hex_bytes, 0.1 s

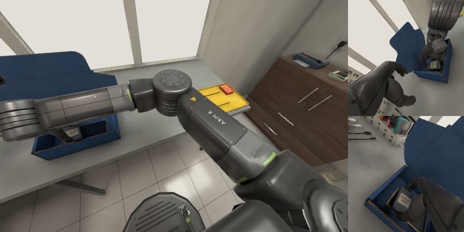R -343 410 213, 0 100 0, -56 0 83, 64, tips 15 7 124, 24 85 125, 6 85 125, -10 43 56, -22 42 51. L -489 283 135, 9 97 24, -34 26 -90, 65, tips 15 -7 124, 24 -87 125, 7 -87 125, -10 -41 67, -21 -39 60. Base. Head -24 40. Camera 447, 8 79 61, 100 -10 0

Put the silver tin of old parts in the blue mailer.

8008008008008008007E780080080080080080080080080080080080080080080080080080080080080051B800800800800800800800800800800800800800800800800800800800800
